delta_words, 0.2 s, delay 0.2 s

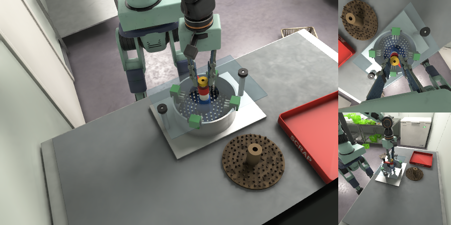R 15 552 523, 0 100 0, -100 0 3, 28. Base. Camera 1578, -12 80 59, 99 14 0

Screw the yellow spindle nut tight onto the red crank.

R down 6 close 8 B500500500
